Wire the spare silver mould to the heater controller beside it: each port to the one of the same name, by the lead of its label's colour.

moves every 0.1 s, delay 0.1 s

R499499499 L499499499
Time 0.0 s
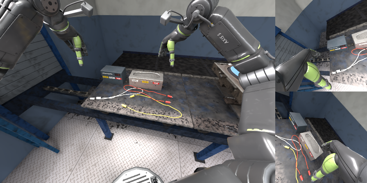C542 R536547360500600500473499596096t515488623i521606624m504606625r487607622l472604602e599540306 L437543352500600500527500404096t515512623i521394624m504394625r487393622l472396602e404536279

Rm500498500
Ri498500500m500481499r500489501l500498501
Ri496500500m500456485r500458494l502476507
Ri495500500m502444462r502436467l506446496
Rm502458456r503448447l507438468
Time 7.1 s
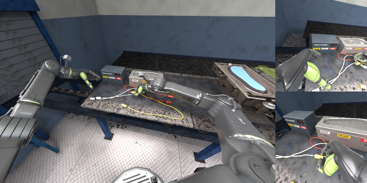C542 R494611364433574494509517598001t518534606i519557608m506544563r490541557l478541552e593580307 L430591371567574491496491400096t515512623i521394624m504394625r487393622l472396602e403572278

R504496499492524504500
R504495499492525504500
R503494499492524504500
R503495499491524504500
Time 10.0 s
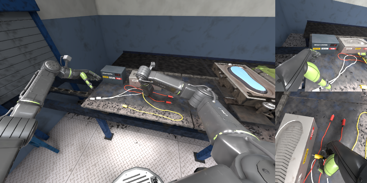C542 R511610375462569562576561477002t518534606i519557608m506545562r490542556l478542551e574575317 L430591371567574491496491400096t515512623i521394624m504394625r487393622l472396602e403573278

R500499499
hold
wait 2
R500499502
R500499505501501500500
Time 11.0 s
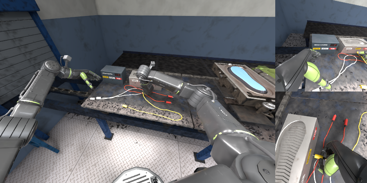C542 R512610378463569562576562477002t518534606i519557608m506545562r490542556l478542551e573575318 L430591371567574491496491400096t515512623i521394624m504394625r487393622l472396602e403573278

R501498503
R501499502
hold
hold
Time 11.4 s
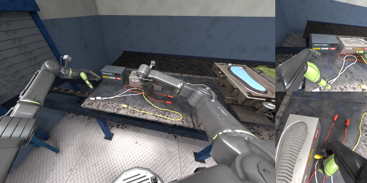C542 R512609380463569562575562478002t517534606i519557608m506545562r490542556l478542551e573574318 L430591371567574491496491400096t515512623i521394624m504394625r487393622l472396602e403573278

R500499500
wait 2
R500499500t503517490i503483489m500500501r500501500
R500499501t504524484i505477483
R501498502
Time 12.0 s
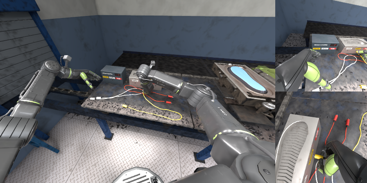C542 R512609380463569562575562478002t517535606i519557608m506545563r490542556l478542551e572574318 L430591371567574491496491400096t515512623i521394624m504394625r487393622l472396602e403573278

R502498504t504525483
R502499505
R502499506i506476482
R502499507
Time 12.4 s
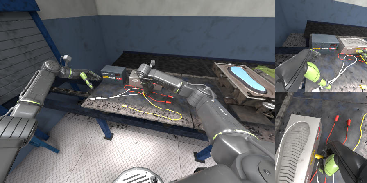C542 R512609381463569562576561478001t516535606i518557608m506545563r490543556l478542551e572574318 L430591371567574491496491400096t515512623i521394624m504394625r487393622l472396602e403573278

R502499507
R502499505
R502499505
hold
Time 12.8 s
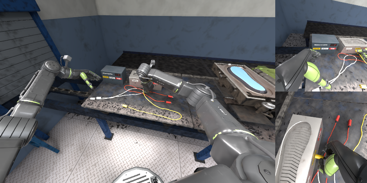C542 R512609383463569562576561478001t516535606i518558609m506545563r490543556l478542551e572574319 L430591371567574491496491400096t515512623i521394624m504394625r487393622l472396602e403573279

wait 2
R501499501 L498500495500499500500
R500499498m500500499 L494500489500497500500e485507487
R500499497t504518489i504482487m500499502r500500502l500499501 L489500480500494500500
R500498497t502505496i501495495m500500506r500497504l501498503 L485500472500492500500
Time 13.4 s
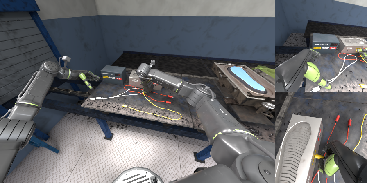C542 R512609382463569563576562478001t516535606i518558609m506545563r490543556l478542551e572574319 L429591370567574491497491400096t515512623i521394624m504394625r487393622l472396602e400574276

R501496496t502495501i500506499m500499510r500497507l501498507 L482501464500491500500
R503493494t501494501i499508499r500499507 L479501459500490500500
R505490489501497499500t501493502i499508500m500500505r500500505 L479501458500489499500
R507488486502494498500t500496500i499504500m500500502l500500502 L480501460500489499500
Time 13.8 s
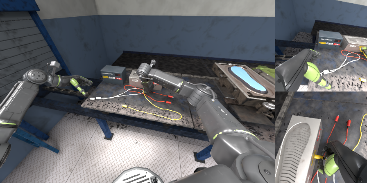C542 R513608381463569563576562478006t518532606i518562607m506544572r490540563l479539557e573573318 L421592355567574501512491401096t515512623i521394624m504394625r487393622l472396602e387581258

R508489485503489497500t500499499r500500502 L482501464500490500500
R507490484504484496500i500499500m500500501r500500501 L484501468500492500500
R507493484506480494500 L489501478499495500500
R507495485507477493500 L493501486499497500500
